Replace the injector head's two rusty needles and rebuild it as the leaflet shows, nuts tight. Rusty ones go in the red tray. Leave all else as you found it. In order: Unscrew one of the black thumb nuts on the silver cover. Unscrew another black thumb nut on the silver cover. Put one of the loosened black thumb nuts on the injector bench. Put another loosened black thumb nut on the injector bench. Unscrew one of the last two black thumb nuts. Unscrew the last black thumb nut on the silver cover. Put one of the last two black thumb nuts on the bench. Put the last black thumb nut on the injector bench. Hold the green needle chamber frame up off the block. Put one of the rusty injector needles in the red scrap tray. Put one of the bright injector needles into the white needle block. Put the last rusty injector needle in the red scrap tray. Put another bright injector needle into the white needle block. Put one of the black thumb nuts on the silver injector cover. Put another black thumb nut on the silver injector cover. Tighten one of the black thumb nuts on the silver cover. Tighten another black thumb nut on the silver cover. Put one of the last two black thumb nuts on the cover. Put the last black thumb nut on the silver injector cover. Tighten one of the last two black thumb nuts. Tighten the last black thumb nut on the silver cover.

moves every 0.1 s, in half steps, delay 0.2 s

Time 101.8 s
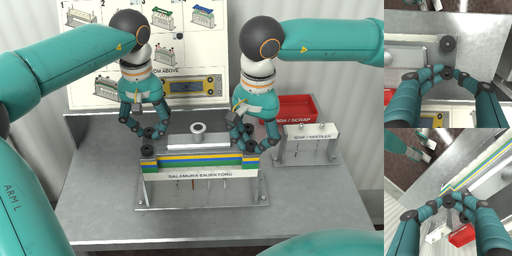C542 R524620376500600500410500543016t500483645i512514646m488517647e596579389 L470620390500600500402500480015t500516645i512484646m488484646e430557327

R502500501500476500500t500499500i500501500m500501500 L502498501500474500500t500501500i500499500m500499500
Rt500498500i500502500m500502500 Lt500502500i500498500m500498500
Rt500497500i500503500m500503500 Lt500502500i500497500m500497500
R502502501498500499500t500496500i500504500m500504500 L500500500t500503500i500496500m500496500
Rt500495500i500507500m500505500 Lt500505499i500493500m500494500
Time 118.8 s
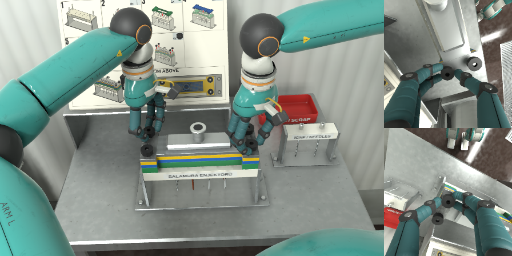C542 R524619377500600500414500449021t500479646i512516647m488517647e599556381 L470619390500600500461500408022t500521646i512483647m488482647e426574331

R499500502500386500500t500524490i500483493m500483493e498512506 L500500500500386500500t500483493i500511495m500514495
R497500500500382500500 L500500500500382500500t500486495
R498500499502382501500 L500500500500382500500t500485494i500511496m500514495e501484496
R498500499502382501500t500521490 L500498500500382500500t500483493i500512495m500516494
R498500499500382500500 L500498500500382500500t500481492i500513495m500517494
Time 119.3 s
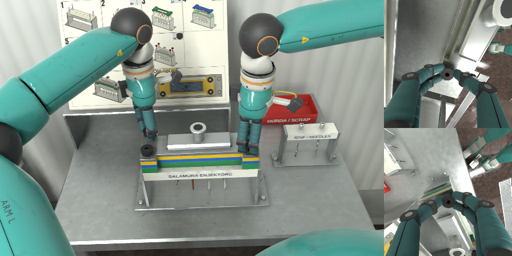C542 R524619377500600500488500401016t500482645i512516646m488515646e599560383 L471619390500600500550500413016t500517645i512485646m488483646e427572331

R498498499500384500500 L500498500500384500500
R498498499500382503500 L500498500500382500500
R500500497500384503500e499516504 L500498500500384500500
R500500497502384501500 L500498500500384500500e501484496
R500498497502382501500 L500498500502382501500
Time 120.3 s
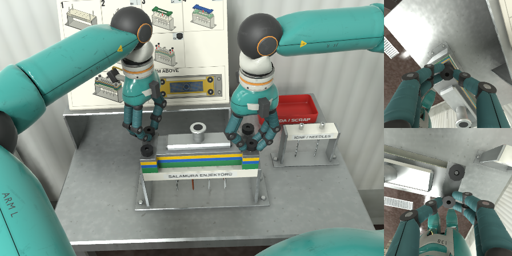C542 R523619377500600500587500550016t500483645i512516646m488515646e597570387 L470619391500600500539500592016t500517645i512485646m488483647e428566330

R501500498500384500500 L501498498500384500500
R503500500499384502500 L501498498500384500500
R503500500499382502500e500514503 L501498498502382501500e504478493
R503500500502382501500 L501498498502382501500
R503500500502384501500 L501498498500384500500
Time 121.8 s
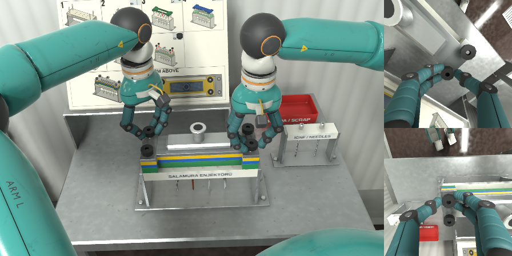C542 R524619377500600500400500496021t500480646i512518647m488517647e596580389 L470619390500600500422500437020t500520645i512484646m488481647e430556327

Rt500497500i500504500m500505500 Lt500503500
R500500500500508500500 L500500500498508499500
R500500500498546499500 L500500500498546499500
R500500500498586499500 L500500500500586500500i500500501
R498498499500604500500e505482497 L499500502500604500500
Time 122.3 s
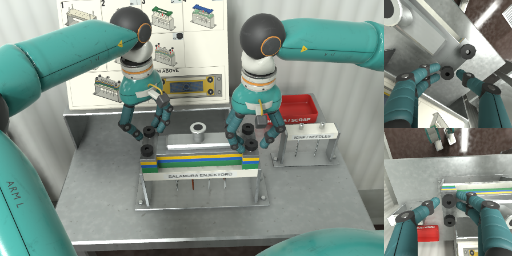C542 R524619377500600500400500504031t500475645i512523646m488523646e596580389 L470619390500600500418500443031t500524645i512477646m488476647e430557327

R500498497500608500500 L499500502500606500500
R500500497500610500500 L502500501500608500500
R498500499500608500500 L502502501500608500500
R499500502498608499500e501480496 L502500501500608500500
R499500502498610499500 L500500500500610500500
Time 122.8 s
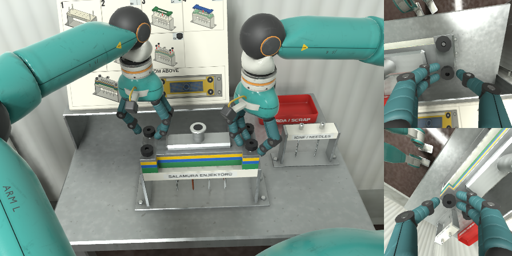C542 R524619376500600500448500586031t500475645i512523646m488524646e597576388 L470619390500600500407500537031t500524645i512477647m488476647e429561328

R500500500500610500500 L502500501500610500500
R500500500500610500500 L500502500500608500500
R497500500500608500500e501480496 L502500501500608500500e499506502
R497500500498610499500 L500500500500608500500
R500498500498608499500 L501500498500608500500
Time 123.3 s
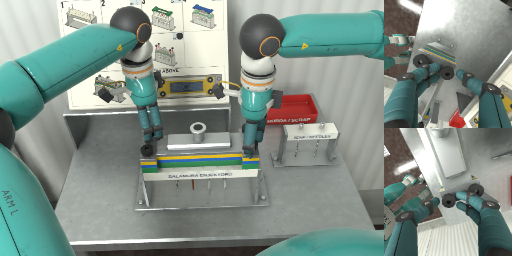C542 R523619377500600500548500588031t500475645i512523646m488524646e597571387 L471619391500600500484500599031t500524645i512477647m488476647e428565329

R502498501500608500500 L501500498500608500500
R502500501501610498500e501478493 L503500500500608500500
R500502500498608499500 L501500498500608500500
R499500502500608500500 L500500500500608500500
R499500502500608500500 L500500500500608500500
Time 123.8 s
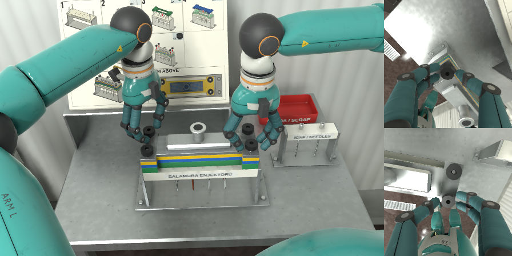C542 R524619377500600500600500503031t500475645i512523646m488524646e598567386 L471619390500600500577500564031t500524645i512477647m488476647e427568330

R500498500498608499500e502482494 L500500500500610500500
R502500501498608499500t500504500i500496500m500496500 L501500498500608500500t500497501i500505500m500505500
R502500501500610500500t500505500i500495500 L500500497500608500500t500496501i500506500
R502500501500602500500t500505500m500496500 L498500499500600500500t500495500i500506500m500505500e497506500
R500500500498562499500t500505500i500495500m500495500e501488496 L500500500500562500500t500494500i500506500m500506500
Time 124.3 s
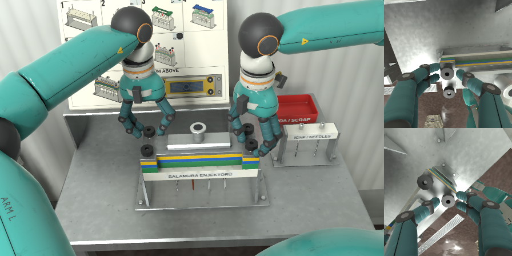C542 R523619377500600500554500416028t500477645i512522646m488522646e599563384 L471619390500600500594500467028t500523646i512479647m488478647e427572331

R500500500498522499500t500505500i500495500 L500500500500524500500t500494500i500501500m500506500
Rt500499500i500495500m500496500 L500498500500504500500t500497500i500500499m500506500
R500500497500492500500t500499500i500501500m500495500 L500500500500490500500t500492497i500508497m500506498
R498500499500452500500t500505498i500497499m500498499 L500500500500452500500t500486493i500513495m500510495
R500500500502412501500t500515495i500492497m500494498 L500500500500412500500t500485493i500514496m500512495
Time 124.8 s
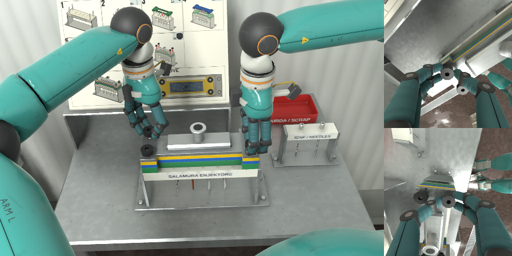C542 R524619377500600499519499402020t500480646i512517647m488517647e599561384 L471619390500600500575500434019t500518646i512482647m488483648e427571331

R500500500502394501500t500519493i500488496m500492497e499512504 L500500500500396500500t500484493i500514496m500513495
R500500500502392501500t500518493i500487495m500490496 L500498500500392500500i500514495
R501500498500390500500t500519492i500486495m500488495 L500498500500390500500t500483493
R501500498500392500500t500520491i500484494m500486494 L500498500500392500500i500514495m500513495e504482498
R501500498502392501500t500521490m500486494 L500498500500392500500t500480491i500515494m500515494
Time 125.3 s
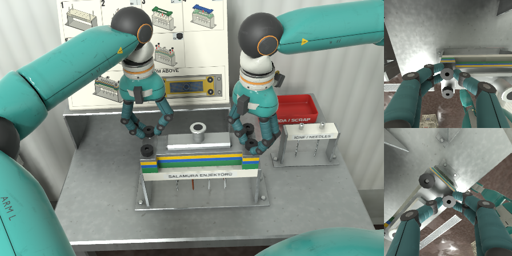C542 R523619377500600500586500450016t500483645i512516646m488515646e598566385 L471619390500600500599500514016t500517645i512485647m488484647e427570330

R501500498502392501500e498514506 L500498500500392500500t500478490i500517493m500516493
R501500498500390500500t500519491i500486494m500488495 L500498500500392500500
R501500498500392500500t500521490i500484494m500486495e500508503 L500498500500392500500
R501500498502390501500 L500498500500390500500
R501498498502392501500t500518492i500486495m500488496 L500498500500392500500
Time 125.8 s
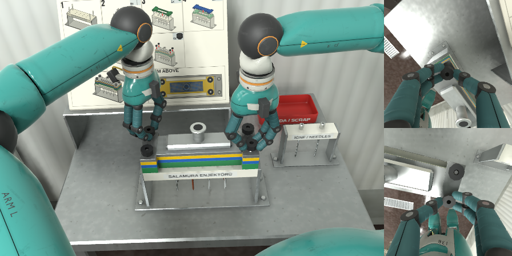C542 R523619377500600500587500549015t500483645i512516646m488515646e597570387 L471619391500600500540500592015t500517645i512485647m488485646e428566330

R502500501499392502500t500520491i500485494m500487495 L498498499502392501500
R502500501499392502500i500484493m500486494 L498498499502392501500
R502500501500390500500e497512503 L500498500500392500500
R500500500500390500500 L501498498501392498500e504482495
R500500500500390500500 L500500497500390500500t500481491i500515494m500514494
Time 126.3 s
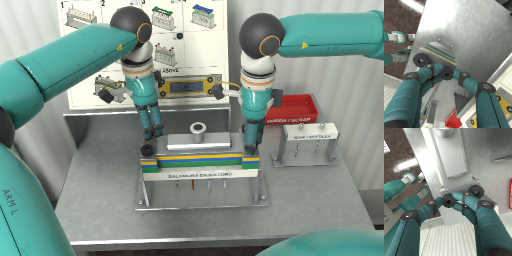C542 R524619377500600500503500600015t500483645i512516646m488515646e597574388 L470619391500600500442500581015t500517645i512485647m488485646e428563329

R501500498502392501500 L500500500500392500500t500479490i500517494m500516494
R502500501500392503500e499514502 L500500500500392500500
R502500501500390500500 L501500498500392500500
R500500500500392500500 L501500498500394500500i500517493m500516493
R500500500500398500500 L500500500500398500500
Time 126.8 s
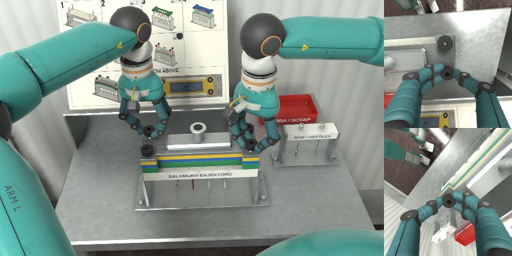C542 R524619377500600500416500554015t500483645i512516646m488515646e596579389 L470619390500600500400500492015t500517645i512485647m488485646e430558328

R500496500500438500500 L500494500500438500500
R500492500500478500500e498490499 L500492500501478498500
Rt500518492i500486494m500488495e501490498 L500494500
Rt500514494i500489496m500491497 L500498500500500500500t500484493i500513495m500512495
Lt500485494i500512496m500511496
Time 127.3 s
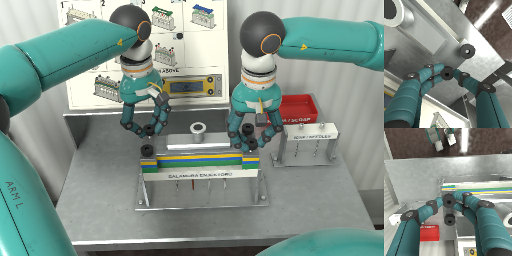C542 R524618377500600500400500497015t500483645i512516646m488515646e596580389 L470618390500600500422500438015t500517645i512485647m488485646e430556327

hold
R501498498500502500500 L498498499500502500500
R507488501500508500500 L490488497500510500500
R519478506500522500500 L478478492500524500500
R548480512500554500500t500515494i500487495m500489496 L447480482500558500500
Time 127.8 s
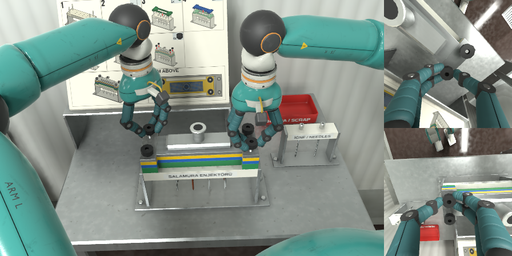C542 R524618377500600500400500499016t500483645i512516646m488516646e596579389 L470617390500600500421500439016t500517645i512484647m488484647e430556327

R577490518500586500500 L420490474500590500500e450506457
R587498521498602499500 L411504472500604500500t500484493i500514494m500513495
R581504522498604499500t500517492i500485494m500487495e588482465 L423516474500608500500t500482492i500515494m500514494
R564522518500604497500t500519491i500484493m500486494e571486469 L445540482499608502500t500480491i500517493m500516494
R545540512500606497500t500520491i500483493m500485494 L467564490499608502500t500479490m500517493
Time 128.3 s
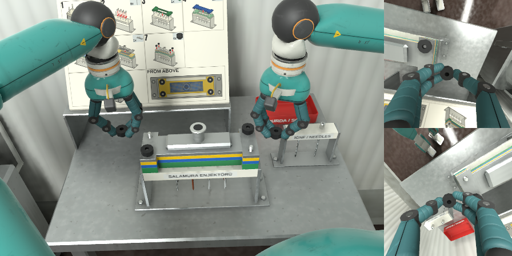C542 R541614381500600500422500562015t500483645i512516646m488516646e617575382 L452615384500600500400500505015t500517645i512485647m488484647e417559316

R523560507500606500500 L487584497500608500500i500517493
R509578502500604500500 L497596500500608500500
R502584501500604497500 L500600500500610500500
R499584502501604498500e502524504 L502598501500608500500e495544509
R498586499500604500500e503526503 L500598500500606500500
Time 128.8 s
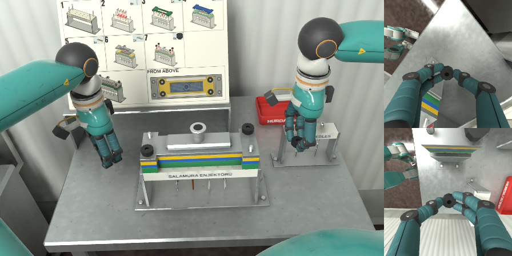C542 R550630383500600500511500599015t500484645i512516646m488515646e624579379 L446636383500600500454500589015t500517645i512485647m488485646e412572317

R500586500500606500500e499532504 L501592498500600500500
R500586500501604498500e498536506 L501574498500572500500
R500580500503594500500e496536505 L500552500503542500500
R500564500502568501500e502530501 L500532500503520500500t500482492i500516493m500515494
R500544500500538500500e502520501 L501516498500506500500t500486494i500513495m500512496
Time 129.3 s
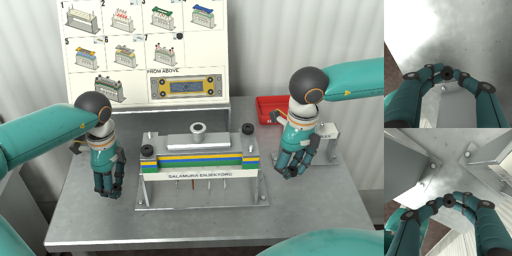C542 R549654383501600499588500547015t500484645i512516646m488515646e624588380 L446659383500600500535500594015t500517645i512485647m488485646e412583319

R500526500500516500500 L500506500
R500514500 Lt500485494
R500506500 Lt500483493i500514495m500513495
R500504500 Lt500481492i500515494m500515494
Lt500479490i500517493m500516493
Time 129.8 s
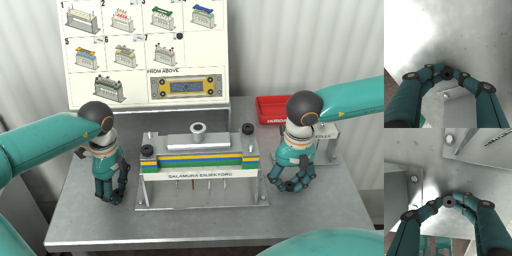C542 R549662383500600500597500522015t500484645i512516646m488515646e623591380 L446662383500600500540500592015t500517645i512485647m488485646e412584319

hold
Rt500515494i500487496m500489496 Lt500484493i500513495m500512495
R500502500t500505498i500496499m500496499 L500502500500498500500t500494498i500504499m500504499
R500502500500498500500t500499500i500501500m500501500 L500502500500496500500t500501500i500499500m500499500
R500502500500496500500t500498500i500502500m500502500 L500502500500496500500t500502500i500498500m500498500
Rt500497500i500503500m500503500 Lt500503500i500497500m500497500
Rt500496500i500504500m500504500 Lt500504500i500496500m500496500
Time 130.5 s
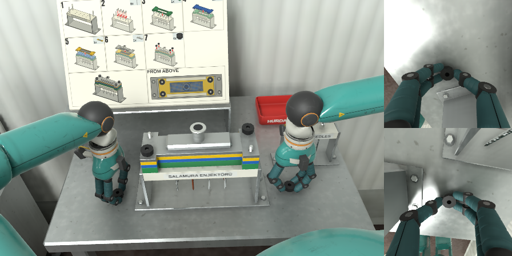C542 R549662383500600500597500523019t500482645i512518646m488517646e623591380 L446662383500600500538500592019t500519645i512483647m488483646e412584319

R500498500500502500500t500495500i500505500m500506500 L498496499t500506500i500493500m500493500
R500478500500504500500 L498478499500502500500t500506500i500492500
R500452500500512500500 L500456500500510500500t500502500i500495500m500497500
R499426502500544500500 L502434501500542500500i500499500
R500408503500580500500t500499500 L502418501498574499500i500501500
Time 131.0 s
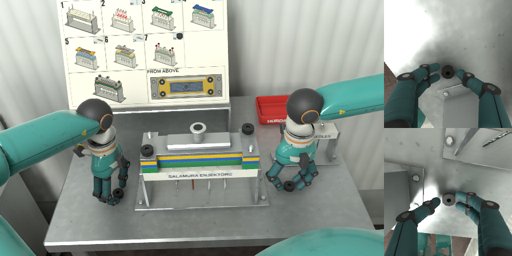C542 R549657383500600500598500519030t500476645i512523646m488523646e624589380 L446658383500600500541500591033t500526645i512475647m488476646e412581319

R499398502500600500500 L500410500498594499500
R500396500498608499500e500450494 L501408498500604500500
R502398501498610499500e498446493 L501410498500608500500
R500398503500612500500e497450492 L501410498500608500500e501482496
R493406502500612500500e487458497 L500408500500606500500e506468500
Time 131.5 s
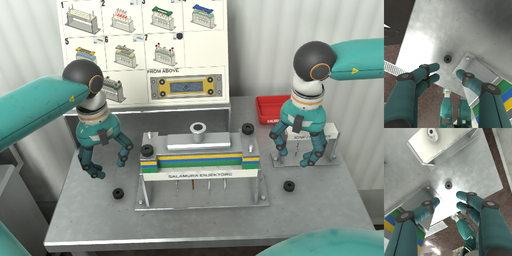C542 R549630384500600500575500434031t500475645i512524646m488524646e625576378 L447634382500600500596500526031t500525645i512476647m488476646e411573316

R483424504498610499500e476466503 L503418497497606500500e512462502
R465446510498612499500e460472513 L513428498499608502500
R450472513498612499500e446480520 L525450495500610500500
R439492516498612499500e437484522 L539474491500608500500
R432502518500610500500e435488521 L550492487499606502500
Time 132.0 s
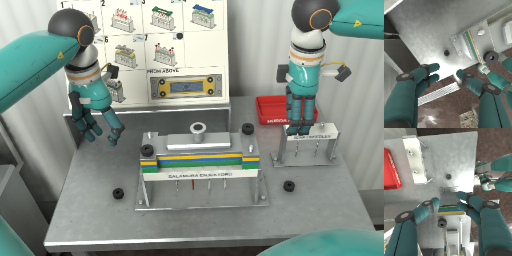C542 R542612385500600500478500402031t500475645i512524646m488524646e616567380 L450613381500600500572500431031t500525645i512476647m488476646e414566316

R430504517500608500500e435490518 L557500488500608500500
R436504514500598500500e441490513 L560504488498606499500
R451502511502574501500 L557504488498602499500
R469502508502548501500 L552504489500594500500
R486502504500522500500 L538504493500568500500
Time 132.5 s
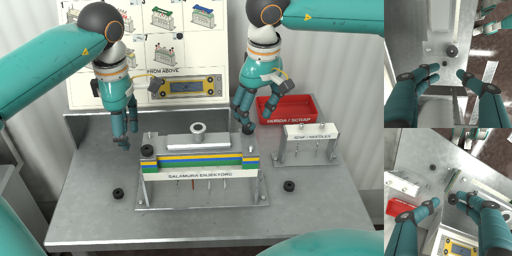C542 R525612390500600500409500458031t500475645i512524646m488524646e600564385 L464612378500600500480500402031t500525645i512476647m488476646e418567321

R497500500500506500500 L524500497500544500500
L511502496500522500500
L504500498
R500500500
L499500502
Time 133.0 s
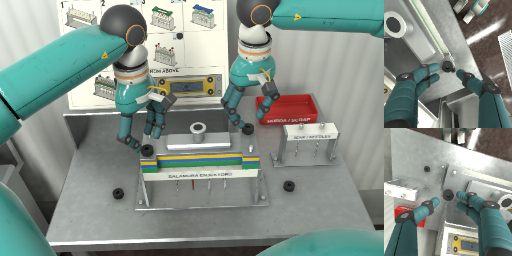C542 R524613390500600500405500468031t500475645i512524646m488524646e598564385 L470612376500600500446500416031t500525645i512476647m488476646e419569324

hold
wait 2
R500506500 L500508500
R500514500 L500516500
R500526500 L500526500
R500532500t500504500i500496500m500497500 L500532500t500496500i500504500m500504500
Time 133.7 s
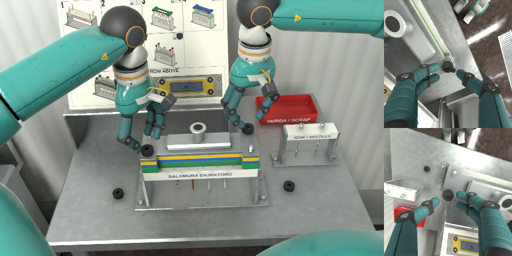C542 R524614390500600500405500468031t500475645i512524646m488524646e598565385 L470614377500600500446500416031t500525645i512476647m488476646e419570324

R500528500i500495500 L500528500i500505500m500505500
R502520501t500505500m500496500 L500520500t500496500i500505500
Rt500504500i500495500m500496500 Lt500496500i500505500m500505500
R500502500500498500500t500504500i500495500 L500502500498498499500t500496500i500505500m500505500
R500500500500500500500t500504500i500495500m500496500 L500500500t500501500i500505500m500505500
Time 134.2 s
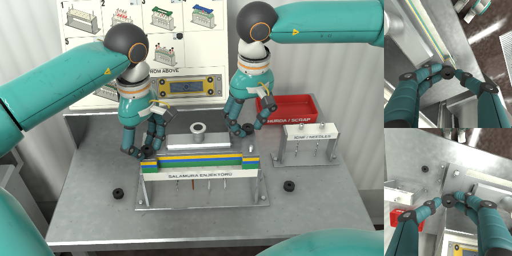C542 R524620390500600500405500468022t500480645i512519646m488520646e599567386 L470620377500600500446500416022t500520645i512482647m488481646e418573324

R500500500500494500500t500499500i500499500m500496501 L500500500500492500500t500501500i500505500m500499500
R500500500500452500500t500501500i500499500m500501501 L500500500500452500500t500492497i500505498m500506498e503490500
R499500502502408501500t500509496i500493497m500496498 L501500498500408500500t500483494i500511495m500512495
R500500500502388501500t500516494i500488495m500491496 L500500500502388501500t500480492i500514494m500515494
R500500500500384500500t500516494m500490496 L500500500500386500500t500480491i500515493m500516494e504482498
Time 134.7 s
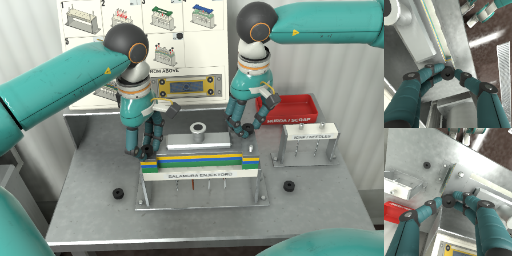C542 R524620391500600500423500436019t500481646i512517647m488518647e599569386 L471620377500600500480500402017t500518645i512485646m488484646e418571323

R498500499500384500500t500517493i500487495m500489496 L500498500500384500500
R498498499500384500500t500518492i500486495m500487495 L500498500500384500500
R498498499500384500500t500520491i500484494m500486494e497510503 L500498500500382500500m500515494
R500500497500384500500 L500498500500384500500
R500498497502384501500 L500498500500384500500e504480495
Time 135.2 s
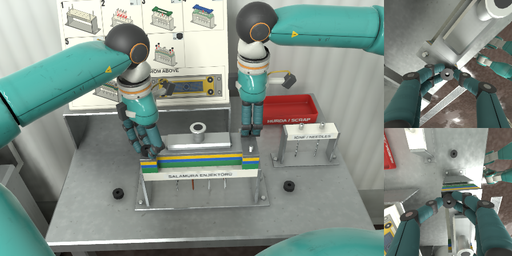C542 R523620391500600500521500402015t500483645i512515646m488516646e598572387 L471620377500600500578500438015t500517645i512486646m488485646e419568323

R500498497500384500500m500487495 L500498500500384500500
R500500497500384500500 L500498500500384500500
R500498497500384500500 L500498500500382500500
R501498496500384500500 L500498500500384500500e505482497
R501498496499384502500e502506501 L500498500500384500500
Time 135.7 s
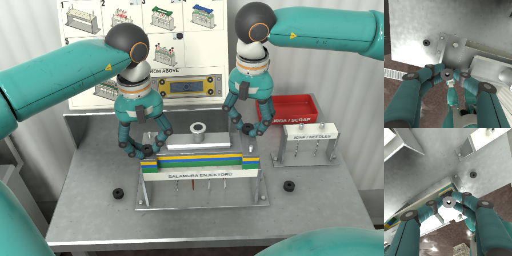C542 R523620391500600500597500475015t500483645i512515646m488516646e597576388 L471620377500600500591500542015t500517645i512486646m488485646e420564322

R503498497499384502500 L500498500502384501500
R503498497500384500500 L500498500500384500500
R503500497502384501500 L500498500500384500500e507478495
R503500497502382501500e504494498 L500498500500382500500
R504498498500384500500e504490498 L500498500500384500500
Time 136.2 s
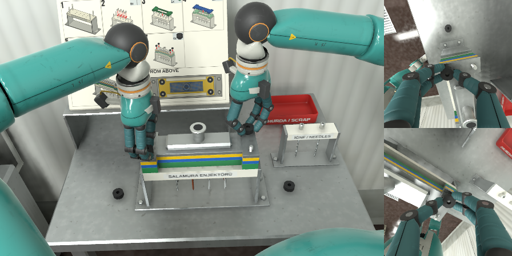C542 R523620390500600500566500575015t500483645i512515646m488516646e597579389 L470620377500600500503500600015t500517645i512486646m488484646e421559321

R503498500500386500500 L500498500500384500500
R503498500500384500500e502506501 L500498500500384500500e510476495
R503500500500384500500 L500498500500384500500
R503500500500386500500e504494498 L500498500500384500500
R502498501500384500500e505486497 L500498500500384500500
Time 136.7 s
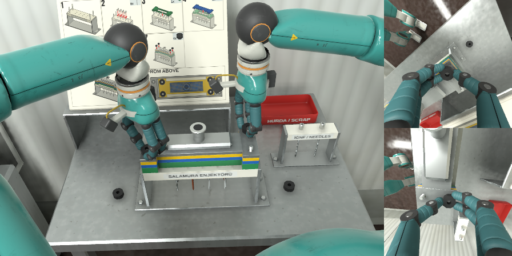C542 R523620390500600500462500593015t500484645i512515646m488516646e597579389 L470620377500600500412500548015t500517645i512486646m488484646e423553319

R502498501500382500500 L500498500500384500500
R502500501499392502500t500515493i500488495m500489496 L500498500500392500500t500485494i500511496m500512496
R502500501500432500500t500505498i500496499m500496499 L500498500500430500500t500495498i500504499m500504499
R500500500500476500500t500499500i500501500m500501500 L499498502500474500500t500501500i500499500m500499500
Rt500498500i500502500m500502500 Lt500502500i500498500m500498500
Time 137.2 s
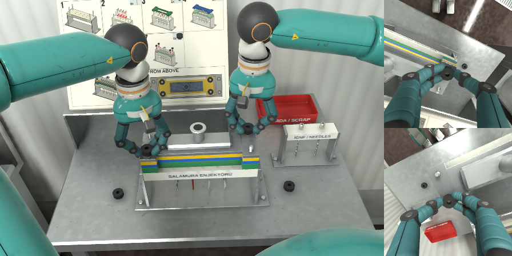C542 R524620390500600500403500524016t500483645i512516646m488517646e597579389 L470620376500600500410500456016t500518645i512485646m488484646e425548318

R500500500t500497500i500503500m500503500 Lt500503500i500497500m500497500
R500500500500500500500t500496500i500504500m500504500 Lt500504500i500496500m500496500
Rt500495500i500507500m500506500 L500500500t500505500i500493500m500495500
Ri500505500 Lt500503500i500493500
R500500500500508500500m500502500 L501500498500508500500i500496500
